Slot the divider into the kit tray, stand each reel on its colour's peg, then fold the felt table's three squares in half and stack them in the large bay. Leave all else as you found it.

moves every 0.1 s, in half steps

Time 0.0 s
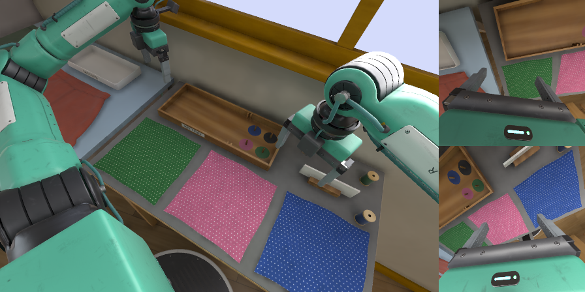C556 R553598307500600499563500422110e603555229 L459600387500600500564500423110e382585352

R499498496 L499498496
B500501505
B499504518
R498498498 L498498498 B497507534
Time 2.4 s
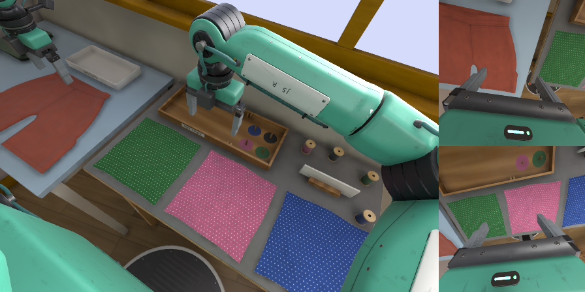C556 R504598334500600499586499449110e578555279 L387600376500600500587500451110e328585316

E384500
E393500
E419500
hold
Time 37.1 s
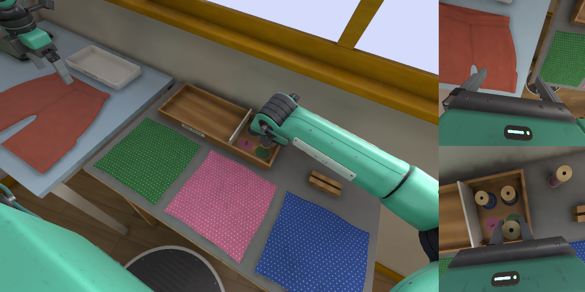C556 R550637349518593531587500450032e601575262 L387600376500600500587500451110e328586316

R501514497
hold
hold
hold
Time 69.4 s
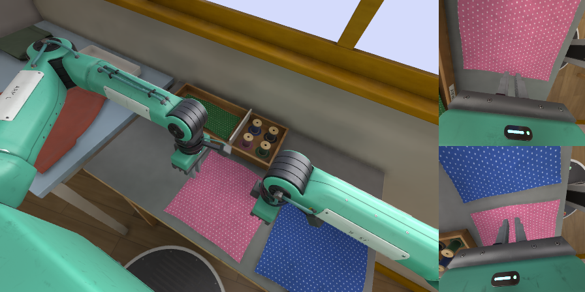C556 R539638292500600500448500415014e614584239 L492638320504600492450495414014e405582363

L502498496511504507500e533468502
L501498497509504504500
L499498498506502503500e513478499
L499498498506500503500
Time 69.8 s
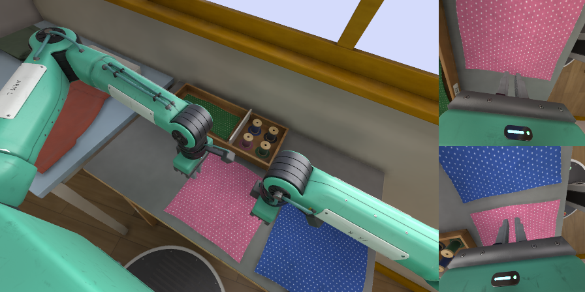C556 R539638292500600500448500415014e614584239 L493638319501600498448499415014e411576363

hold
hold
hold
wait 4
L497500499
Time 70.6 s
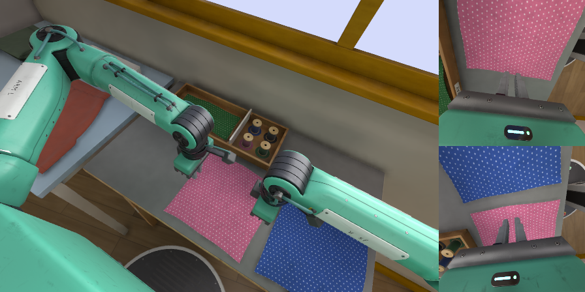C556 R539638292500600500448500415014e614584239 L493638319500600500448500414014e412575363

hold
hold
hold
R496512498500502500514 L497510499500502500514
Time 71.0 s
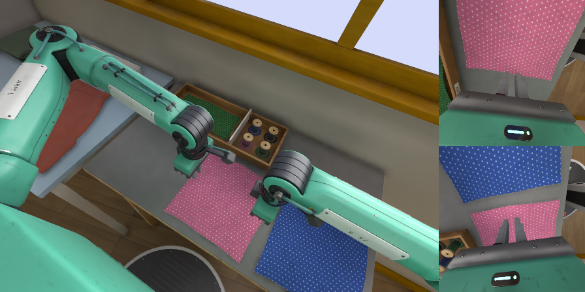C556 R539638292500600500448500415014e614584239 L493638320500600500448500414014e411575363

R495528496 L497526499
R494542497500502500500 L497540499500504500500
R494548497500504500500 L497546499
R495542496 L496540498500502500500
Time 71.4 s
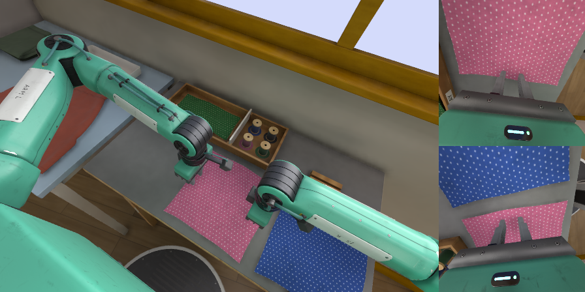C556 R538648291500600499446500416028e614589239 L492647320500600500446500416028e412580363

R495532496 L498528497
R496524498 L499520498
R499516498 L499514498
R499508498 L499508498
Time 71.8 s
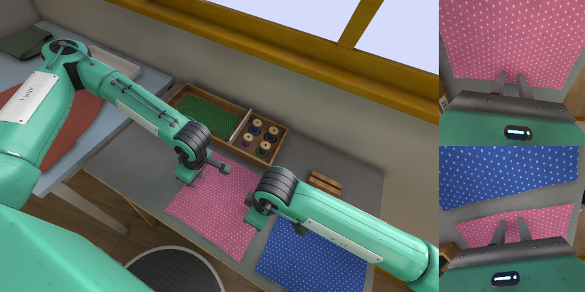C556 R537652291500600500446500416027e614593239 L492651320500600500446500416028e412583364

hold
hold
R499504498500500500490 L497504499498502501490
R499502498500500500490 L499502498498502501490
R499502498502502499490 L498502497498500501491
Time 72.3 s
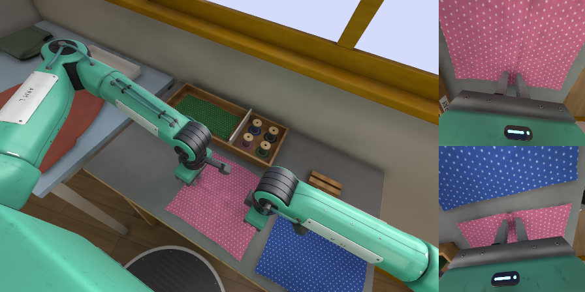C556 R537652291500600499446500416018e614593239 L492651320500600500445500416018e412583364

R499502498502500499491 L498502497500500500491
R499502498500500500492 L496502498500500500495
hold
R500502500500500500495
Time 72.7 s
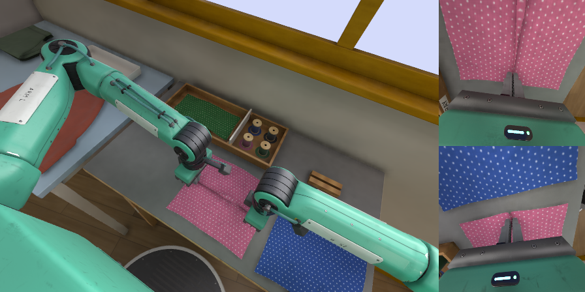C556 R537652291500600500445500416004e614593239 L492651320501600501445501416002e412583364

hold
hold
R499488498 L497488499
R499472498 L497472499
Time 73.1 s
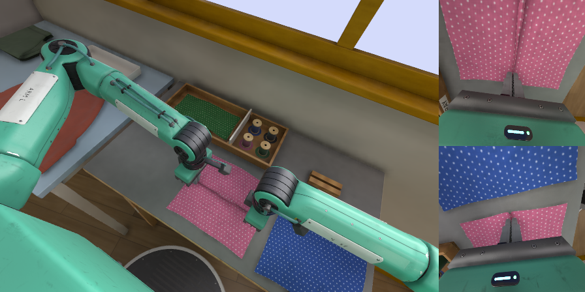C556 R537651291500600500446500416002e614592239 L492650320500600500445500416002e412583363

R499450498 L499450498
R499432498 L499434498e501460497
R501422497 L499422498e498452497
R499416498 L499416498e495452496
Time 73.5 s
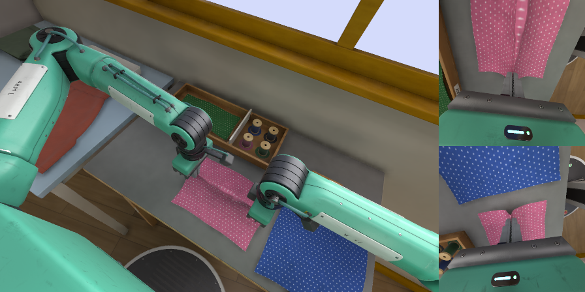C556 R537638291500600500446500416002e614585239 L492637320500600500445500416002e411574363

R499414498 L499414498
R499412498e498448501 L498412501
R499414498e495450503 L498414501
R498414504e492452507 L498414504
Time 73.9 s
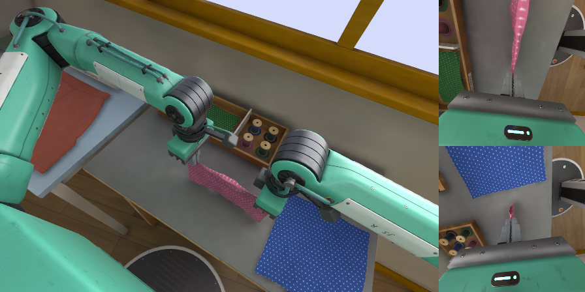C556 R537619291500600500446500416002e614574240 L492618320501600500445500416002e409564362

R495424524503500498500 L495424524504500500500
R490438547509500495500 L491440549510498497500
R486462572513500490500 L488466571512498493500
R485486590515498489500 L484488588515500489500
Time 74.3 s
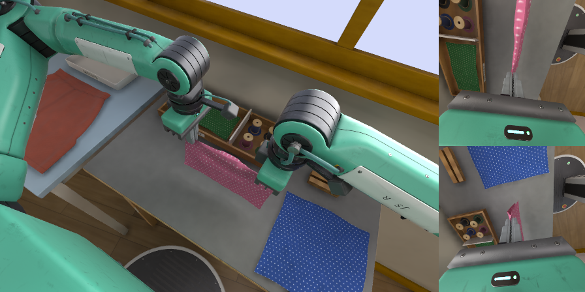C556 R536606301504600506446507416002e609566247 L491605329503600506446507416002e403559360

R483498595517498490500 L482498593515500489500e441512494
R484500597517500490500 L484500592517498490500e443510493
R485500594517500490500 L485498590517498490500e452514493
R485500594519498489500 L485498590517500490500e452518493
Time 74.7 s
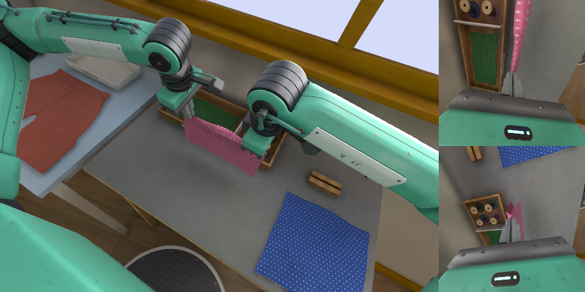C556 R532606322511598517447520417002e601564259 L487605350511598517448520417002e391562359

R484498597519498489500 L484498592517500490500e457520493
R483498595517498490500 L486500591517498490500e461518492
R486500596517498490500 L487498593517498490500e466516492
R486500596519498489500 L487498593516498488500e466518492
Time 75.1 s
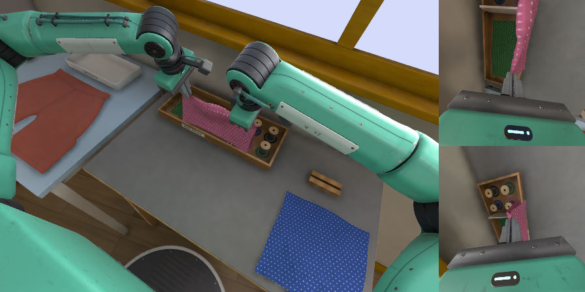C556 R529606344518594528451534420002e591563270 L483605372518594529450534420002e381566357

R485498594520500491500 L486498589516500488500e470516492
R485498594520500491500 L485498590517500490500
R487502593517498490500 L486500589517498490500
R487504590517498490500 L487504586517498490500
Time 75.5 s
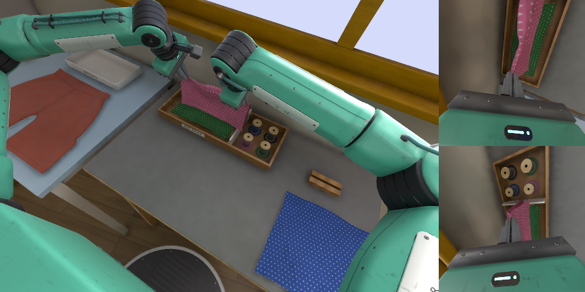C556 R525606365525588540454547425002e580563280 L480605392525588540454547425002e375569355

R489514578516498491500 L490514575516500491500
R491522561512498493500 L492520558512500493500
R495522540510500497500 L494520538509500495500
R497516523508500498500 L497514523
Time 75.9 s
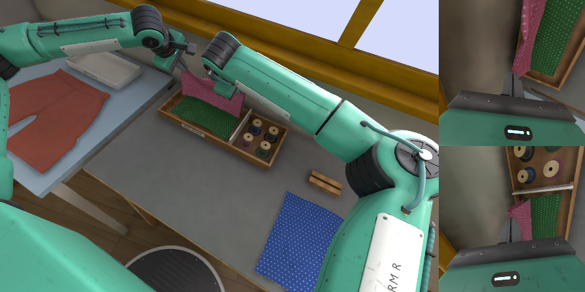C556 R523610379529583547457556429002e572565286 L477609407529583548457556429002e372574354

R499506510 L500506507
L500498500502500499500
L501496497
hold
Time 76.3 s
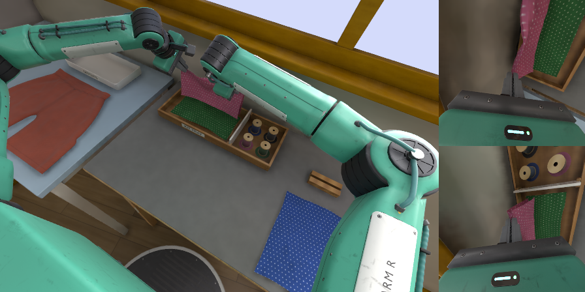C556 R523611381530582549458557430002e571566286 L477610408530582549457557430002e372574354

hold
L501498497
L502498496
hold
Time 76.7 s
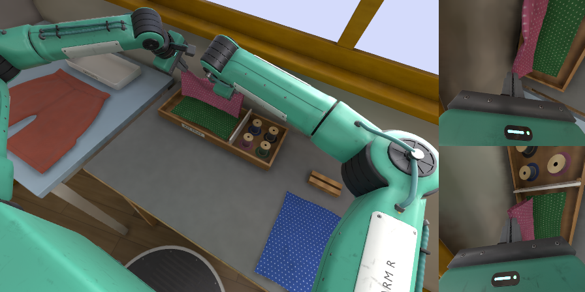C556 R523611381530582549457557430002e571566286 L477610408530582549457557430002e372574354

hold
hold
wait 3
R507506508 L507504508
R511516519 L513514518
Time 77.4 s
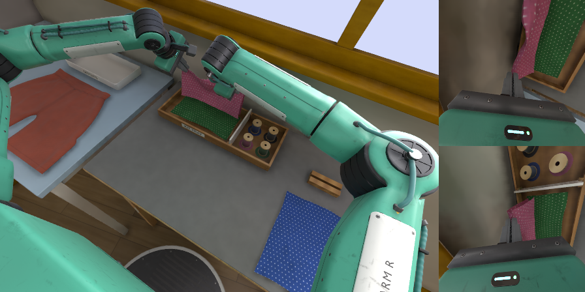C556 R524612382530582549457557430002e571566287 L478611409530582549457557430002e373574355

R517528529 L517526529
R517536529498500501500 L517536529498500501500e528506512
R503542505497500502500 L505544504495500503500
R488546475493500504500 L488544475493500504500
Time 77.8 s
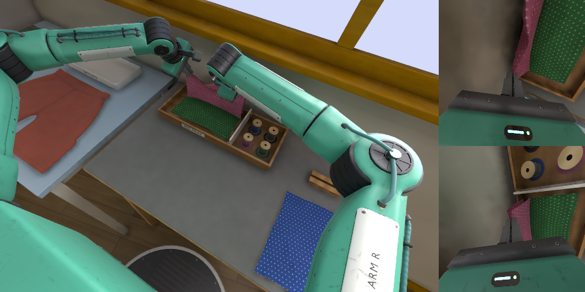C556 R526621386529584547457555429002e569571288 L480621413528584546456554428002e377576356

R479548459491500505500 L479544459493500504500
R478546457491500505500 L477544456491500505500
R478546457491500505500 L478546457490500506500
R479546459491500508500 L479546459490500506500
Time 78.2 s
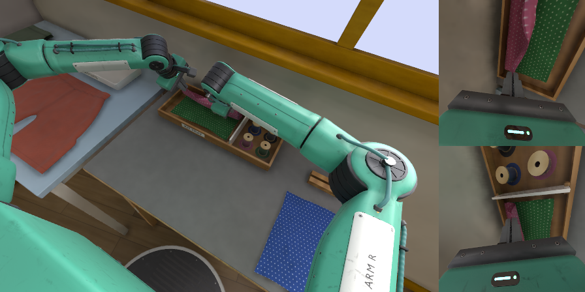C556 R520632377525588541455548425002e571576288 L475631404525588540454548425002e373580355

R478548457491500508500 L476546458492500507500
R478546457491500505500 L476544458492500507500
R478544457491500505500 L478546457490500506500
R480542461491500505500 L480540461491500505500e489506497
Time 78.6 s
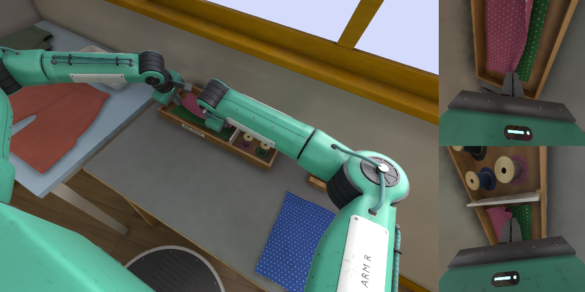C556 R516642368521591535453541422002e573582287 L470642396521591534453540422002e369583353

R485532470493500504500 L484532468493500504500
R490522478495500503500 L490520478495500503500
R495510487 L495510487
hold
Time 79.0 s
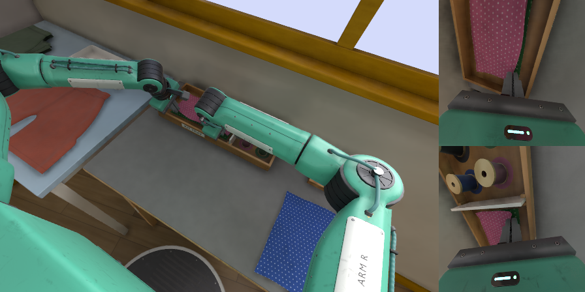C556 R514647365520593532452538421002e573585287 L468646392520593532452537421002e367583352

hold
hold
R501498497500500500512 L501498497500500500512
hold
hold
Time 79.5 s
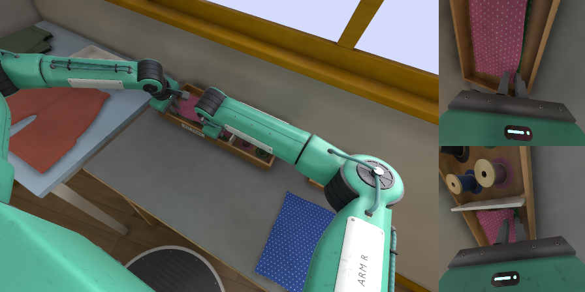C556 R514647365520593532452538421014e573585287 L468646392520593532452537421014e367583352

hold
R501496497 L499494498
R498482492 L496482493
R495466487 L495466487
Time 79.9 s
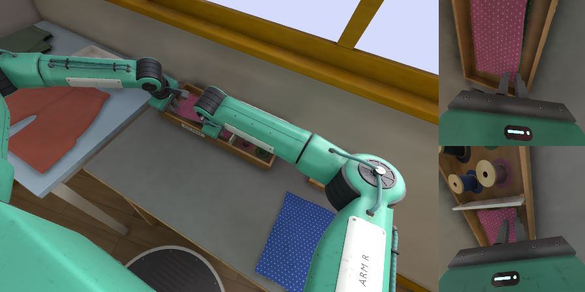C556 R513644364520593532452538421014e573584287 L467644391520593532452537421014e367583352

R496450477 L496450477
R502444467498500501500 L502442467
R525454447497500502500 L525454447498500504500
R548474431495500503500 L547474429494500506500
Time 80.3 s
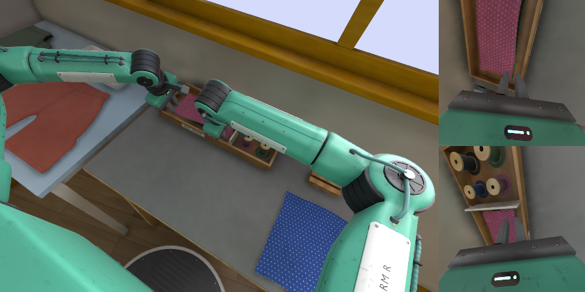C556 R516635355519593531452536420014e578579284 L470634382518593530451536420014e367580352

R566490423494500506500 L564488422493498504500e563486529
R571496420491500505500 L569498419493498504500e575484531
R570500418491498505500 L568500417493500504500
R571500418493498504500 L570500416493500504500
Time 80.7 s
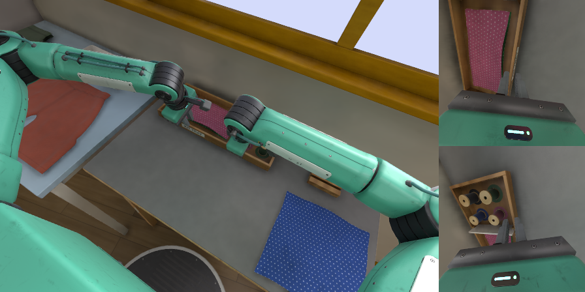C556 R531634338515595526451530418014e595578270 L485633365515595525451530418014e382577358

R572500417493500504500 L570500416491500505500
R571500418491500505500e561500417 L568500417491500505500
R571500418490500503500e558496412 L568500417493500504500
R571500418492500502500 L569500419493500504500
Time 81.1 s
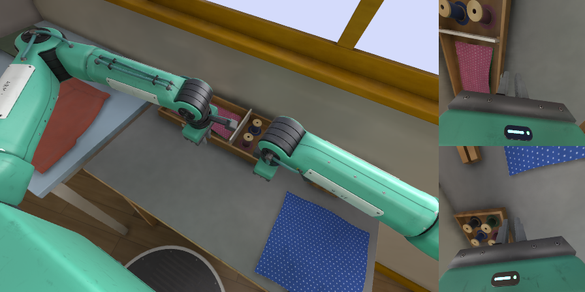C556 R547634320512597520451524416014e609578250 L501634346512597520450523416014e403576363

R571500418491500505500 L569500419493500504500
R572500420491500505500 L569498419493498504500e603498499
R570500421493500504500 L568500417493498504500e602494492
R569498419492500502500 L566500418493500504500
